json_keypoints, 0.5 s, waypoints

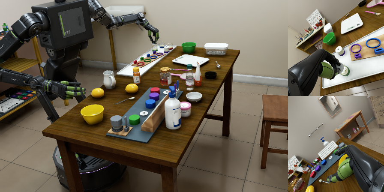R 377 -220 913, 41 87 -26, 90 -43 -1, 83, tips 15 -3 125, 24 95 127, 7 96 126, -10 40 66, -21 39 60. L 41 772 831, 7 -3 -100, -92 -38 -5, 0, tips 15 -37 124, 24 -56 126, 6 -48 123, -10 -43 56, -22 -42 51. Base. Camera 1536 -994 1514, -61 65 -45, 75 65 -9
{"right": {"points": [327.4, -325.1, 944.3, 329.9, -198.1, 913.8, 423.5, -242.2, 913.1], "thumb": [14.9, -2.8, 124.6], "index": [23.7, 94.9, 127.4], "middle": [6.8, 96.3, 125.9], "ring": [-10.0, 40.1, 65.9], "little": [-21.1, 38.8, 59.7]}, "left": {"points": [32.8, 775.8, 951.1, 32.1, 767.9, 830.9, 50.6, 775.4, 832.0], "thumb": [14.9, -37.4, 123.6], "index": [24.2, -55.8, 126.0], "middle": [5.6, -47.7, 122.8], "ring": [-10.0, -43.3, 55.7], "little": [-21.8, -41.6, 50.9]}, "base": [0.0, 0.0, 0.000]}

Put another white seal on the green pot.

{"right": {"points": [327.4, -325.1, 944.2, 329.8, -198.0, 913.9, 423.4, -242.1, 913.1], "thumb": [14.9, -2.9, 124.6], "index": [24.2, 99.7, 125.5], "middle": [6.8, 96.2, 125.9], "ring": [-10.1, 40.1, 65.8], "little": [-20.8, 38.7, 59.7]}, "left": {"points": [32.6, 775.8, 951.3, 31.9, 767.8, 831.1, 50.4, 775.3, 832.2], "thumb": [17.6, -48.4, 119.7], "index": [22.1, -46.3, 122.7], "middle": [5.6, -46.5, 122.2], "ring": [-10.2, -43.5, 55.6], "little": [-21.4, -41.6, 50.9]}, "base": [-0.1, 0.0, 0.000]}
